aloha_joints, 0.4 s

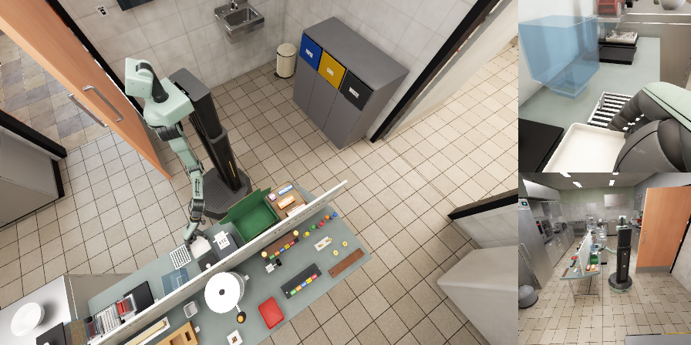R joints -65 -1 120 -29 -78 84, 381 438 37, 12 58 -81, 98 -20 0, 73, tips 19 -7 149, 20 118 150, 8 52 82, -13 49 73. Torso joints 573. Base. Camera 167 831 1353, -26 -33 -91, -73 68 -4
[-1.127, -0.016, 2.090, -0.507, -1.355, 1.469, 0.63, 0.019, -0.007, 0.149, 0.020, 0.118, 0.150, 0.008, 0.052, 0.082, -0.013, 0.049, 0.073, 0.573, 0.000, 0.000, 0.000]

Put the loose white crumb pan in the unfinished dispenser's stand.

[-0.957, 0.035, 2.139, -0.433, -1.346, 1.319, 0.50, 0.020, 0.013, 0.152, 0.020, 0.098, 0.153, 0.008, 0.052, 0.077, -0.013, 0.050, 0.069, 0.573, 0.000, 0.000, 0.000]
